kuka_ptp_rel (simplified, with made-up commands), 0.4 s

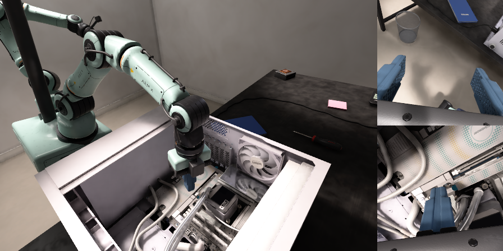R joints 76 23 -11 73 9 67 20, -14 -690 121, -7 5 -100, 94 -34 -8, 0. L joints -25 -21 -9 132 34 36 108, 251 45 314, 35 -74 -57, -86 -50 12, 94. Torso joints 260. Camera -254 -956 570, 57 58 -58, 68 -73 -8

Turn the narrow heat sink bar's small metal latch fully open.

R: PTP_REL {A1 -3.61, A2 1.02, A3 -0.32, A4 2.83, A5 -8.98, A6 -5.06, A7 -7.30}
